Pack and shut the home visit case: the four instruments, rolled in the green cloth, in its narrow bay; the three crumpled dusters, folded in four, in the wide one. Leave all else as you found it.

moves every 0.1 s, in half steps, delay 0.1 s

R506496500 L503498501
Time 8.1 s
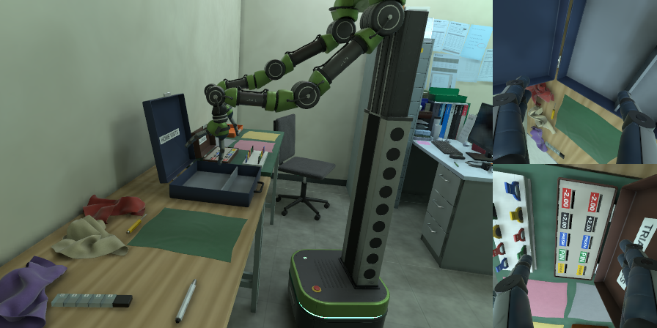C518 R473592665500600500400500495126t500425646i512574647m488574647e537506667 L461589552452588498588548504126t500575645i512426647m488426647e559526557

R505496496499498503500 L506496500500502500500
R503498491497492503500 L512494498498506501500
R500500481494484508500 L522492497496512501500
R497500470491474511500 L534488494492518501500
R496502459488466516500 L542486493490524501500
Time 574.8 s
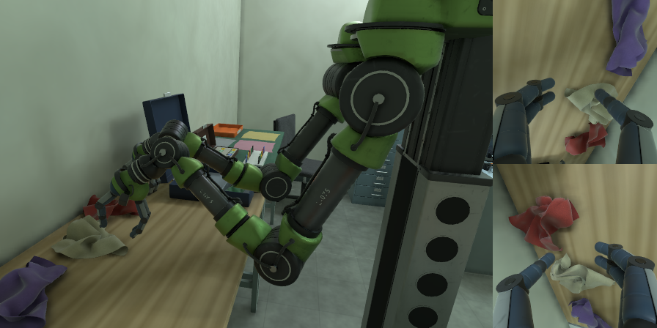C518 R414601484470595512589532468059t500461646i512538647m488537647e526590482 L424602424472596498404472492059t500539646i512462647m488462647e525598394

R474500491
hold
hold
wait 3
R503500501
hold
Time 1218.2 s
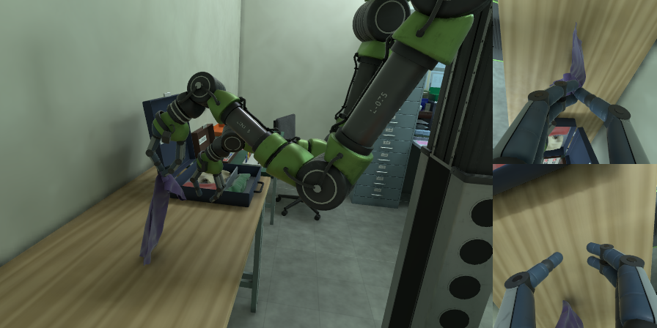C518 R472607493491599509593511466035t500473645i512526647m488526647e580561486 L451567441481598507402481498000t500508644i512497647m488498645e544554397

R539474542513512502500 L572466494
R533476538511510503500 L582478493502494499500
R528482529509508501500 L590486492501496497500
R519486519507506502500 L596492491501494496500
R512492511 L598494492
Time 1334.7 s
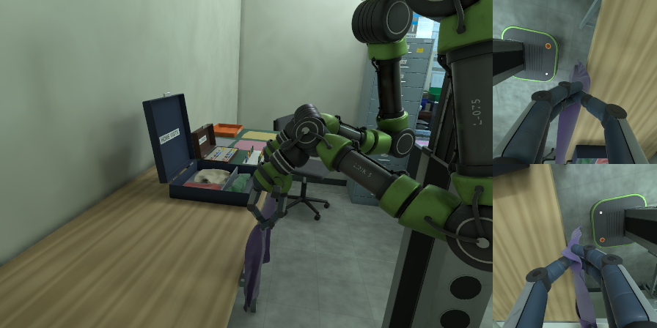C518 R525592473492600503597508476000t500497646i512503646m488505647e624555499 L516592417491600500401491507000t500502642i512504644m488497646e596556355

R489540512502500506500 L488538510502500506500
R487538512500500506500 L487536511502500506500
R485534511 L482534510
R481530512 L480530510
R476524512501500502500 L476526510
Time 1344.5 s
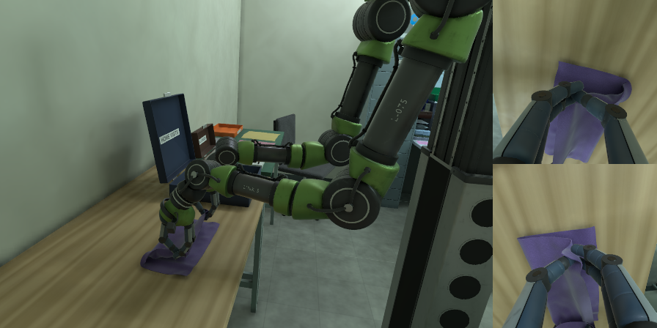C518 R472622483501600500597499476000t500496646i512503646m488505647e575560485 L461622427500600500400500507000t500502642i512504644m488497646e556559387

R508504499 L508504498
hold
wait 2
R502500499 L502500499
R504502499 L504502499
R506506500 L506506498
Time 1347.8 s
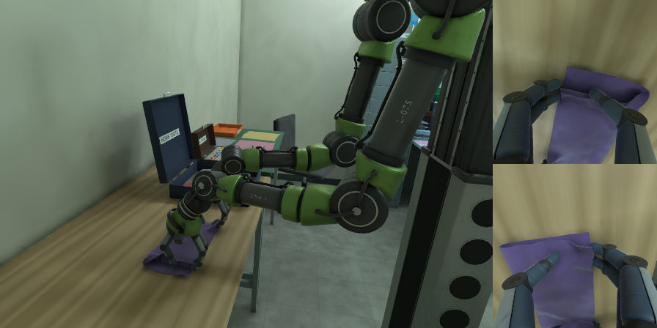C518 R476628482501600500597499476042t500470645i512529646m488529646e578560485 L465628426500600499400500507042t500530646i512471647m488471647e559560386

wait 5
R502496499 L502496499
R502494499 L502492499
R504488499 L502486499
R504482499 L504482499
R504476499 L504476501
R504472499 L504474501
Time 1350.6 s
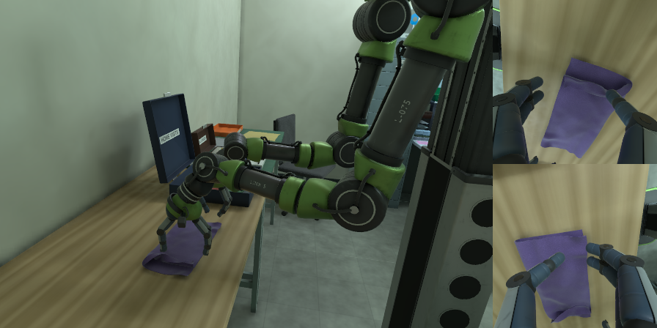C518 R478617484501600500596499474032t500476645i512525646m488525646e582561486 L465617429501600500400501492109t500564646i512438647m488438647e557559388

R517488514502506499500 L491486530503456501500
R517488514502506499500i500501500 L491488530503454501500t500501500m500498500
R519488515502506499500 L491486530503456501500
R519490515500506500500 L491488530503456501500
R519488515500508500500 L493488530503456501500
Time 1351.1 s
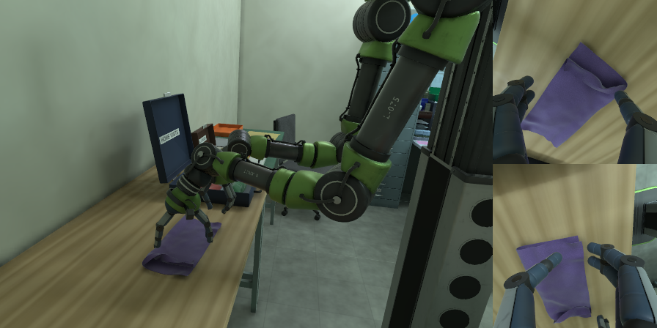C518 R481616486501600500595499470038t500472645i512527647m488527647e584561486 L463615434500600502406501465121t500570645i512431647m488431646e552557392

R517490514 L493490530503456501500
R517488514500506500500 L495494531503456501500
R519490513500506500500 L493496532503456501500
R519488513500508500500 L495500531503454501500
R519488513 L495504531503454501500
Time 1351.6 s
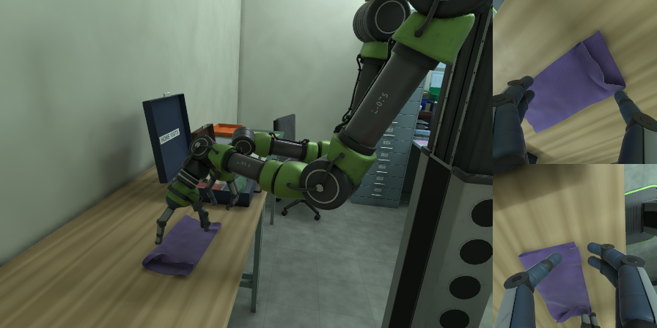C518 R485613489501600500594499465038t500472645i512527647m488527647e588561486 L461614441498600504424501436121t500570645i512431647m488431647e545554400

R517488514500506500500 L495504529501456502500
R517488514500506500500 L496506528501456502500
R519490513500506500500 L497506530501456502500
R519490513500508500500 L497506530501456502500
R521490512 L495506531501456504500
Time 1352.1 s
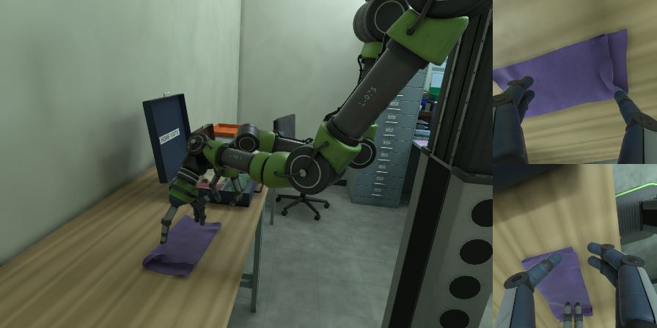C518 R488612492501600500592499461038t500472645i512527647m488527647e590561486 L460615447496600504445501417121t500570645i512431647m488431647e539550406

R519490513500508500500 L497506530501456502500
R520490510502506499500 L496508528501458502500
R520490510502508499500 L497512524501464502500
R522492510502508499500 L498516520501472502500
R522492510500508500500 L500524513501480502500
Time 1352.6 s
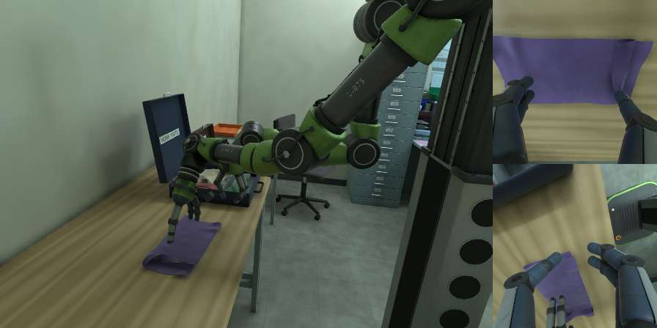C518 R492610495501600500590499457038t500472645i512527647m488527647e593561486 L458617453493600502472500404121t500570645i512431647m488431647e532543414

R522492510500506500500 L501528508
R519492509500506500500 L503532503
R519492507500506500500 L503528501
R514494504 L503522501
R509494503 L502514499
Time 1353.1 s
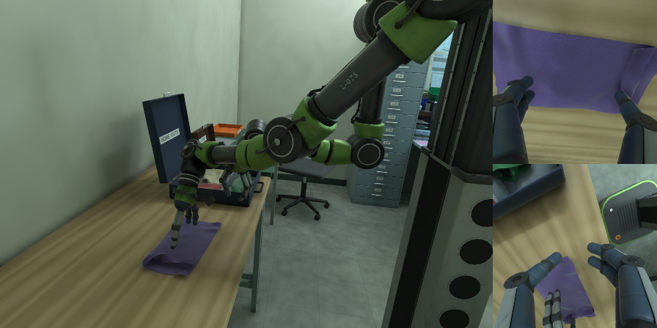C518 R495609497501600500588499453038t500472645i512527647m488527647e597561486 L458623455492600502481500402121t500570645i512431647m488431647e528538418

L502508499
R504498501
hold
hold
hold
hold
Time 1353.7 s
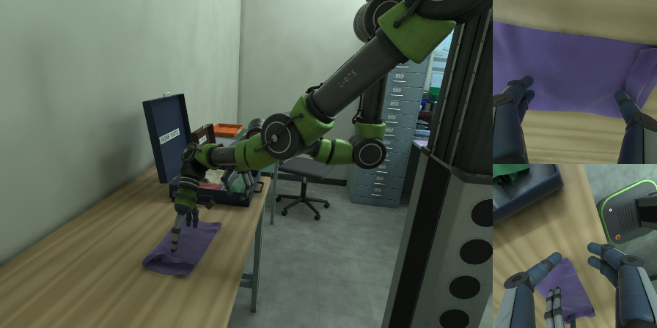C518 R497608498501600500588499452038t500472645i512527647m488527647e598561486 L458625456492600502480500402121t500570645i512431647m488431647e527537419

L501500497
hold
L501504497
L501506497
L504508499
L504508499
L504510499
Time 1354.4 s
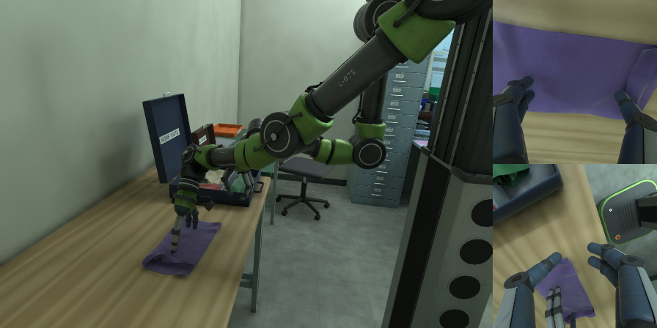C518 R497608498501600500588499452038t500472645i512527647m488527647e598561486 L458626455492600502480500402121t500570645i512431647m488431647e526536420

L501512497
L501512497
L501512497
L503510497
L503510497
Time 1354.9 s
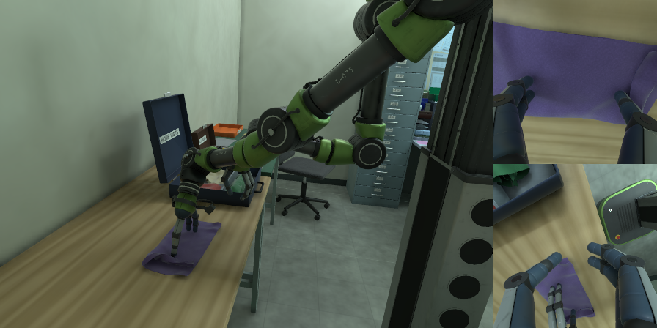C518 R497608498501600500588499452038t500472645i512527647m488527647e598561486 L458629455492600502480500402121t500570645i512431647m488431647e524534421

L503510497
L504508499
L503496497
L503496497
hold
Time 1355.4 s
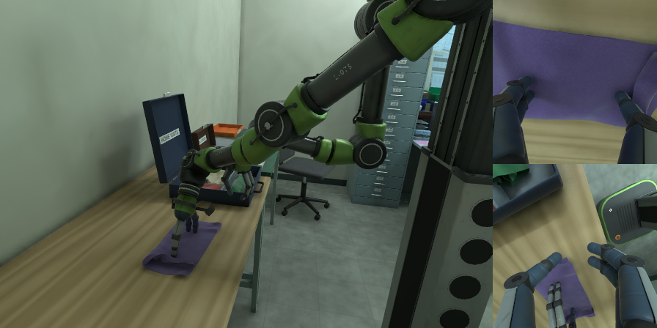C518 R497608497501600500588499452038t500472645i512527647m488527647e598561486 L458630456492600502480501402122t500571645i512431646m488431647e523531423

hold
hold
hold
Li500501501
L501500497
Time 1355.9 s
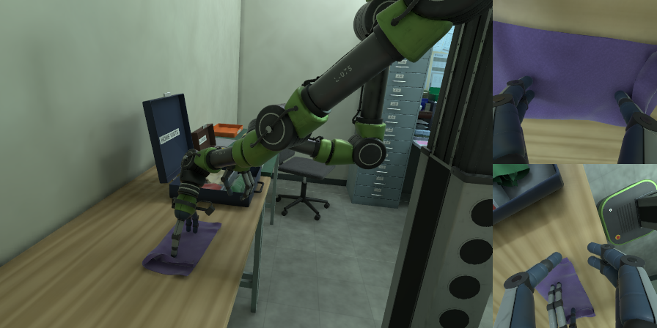C518 R497608498501600500588499452038t500472645i512527647m488527647e598561486 L458630455492600502480500402122t500570645i512431646m488431647e524533422

L501502497
L501504497
hold
hold
L503502497
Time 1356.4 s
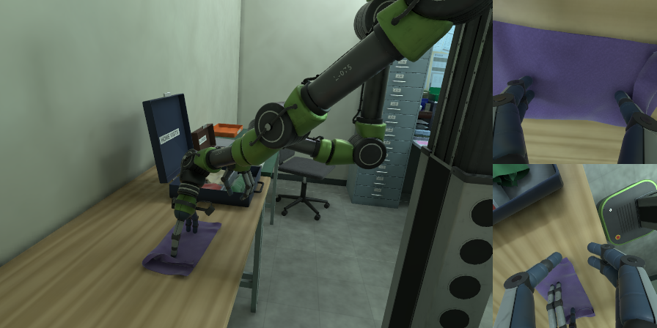C518 R497608497501600500588499452038t500472645i512527647m488527647e598561486 L458630456492600502480501402122t500570645i512431647m488431647e523531423

hold
L505500496
Li500502500
hold
hold
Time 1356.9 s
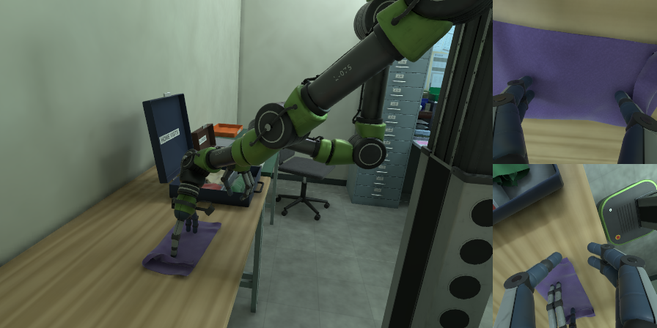C518 R497608498501600500588499452038t500472645i512527647m488527647e597561486 L458630456492600502480501402122t500570645i512431647m488431647e523532422

Lt500499501
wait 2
L503502497i500502501
L503502497500504500500
L503502497500510500500
L503502495502516499500
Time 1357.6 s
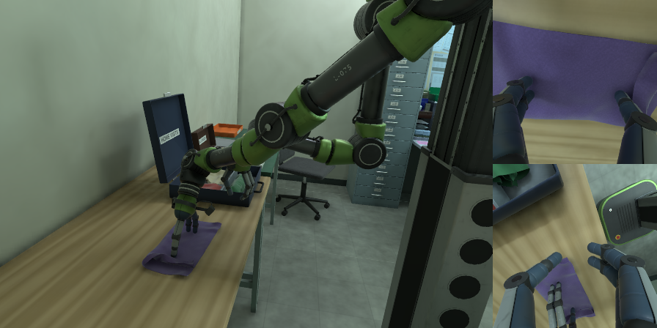C518 R497608498501600500588499452038t500472645i512527647m488527647e598561486 L458630456492600502480500402122t500570646i512431646m488431647e523532423

L503502495500520500500
L502502493499524498500
L503502495499526498500
L503502495499528498500t500498500
L503502495500528500500
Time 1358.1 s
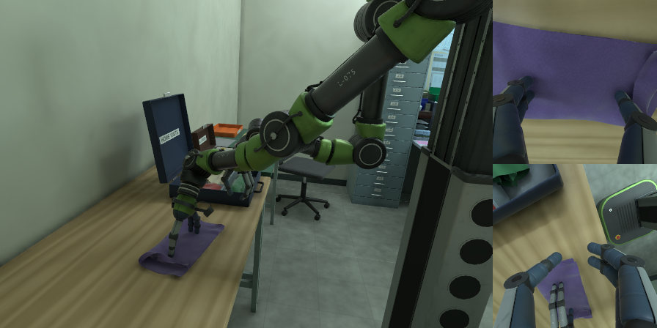C518 R497608498501600500588499452038t500472645i512527647m488527647e597561486 L458630455493600503468500405122t500570646i512431647m488431647e526536420

L501504496500530500500
L502504493500528500500
L502502493499528498500
L502502493499528498500
L501504496500530500500t500500499
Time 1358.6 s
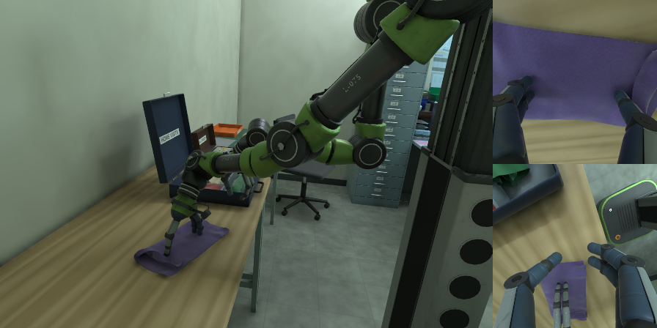C518 R497608498501600500588499452038t500472645i512527647m488527647e597561486 L458630455494600504450500413121t500569646i512431647m488431647e530541416

L501504496500530500500t500501500
L501504496500528500500
L502502493500528500500
L502504493500528500500
L502504493499528498500
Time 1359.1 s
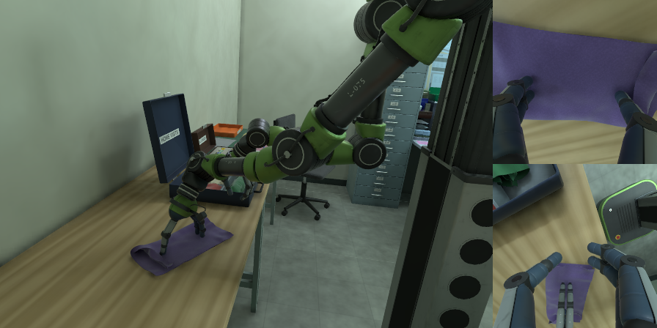C518 R497608498501600500588499452038t500472645i512527647m488527647e597561486 L458630455496600504435501424123t500571645i512431647m488431647e533544413

L501504496499528498500
L501504496499528498500t500498501
L501504496500528500500
L501502496500530500500
L503504495500530500500
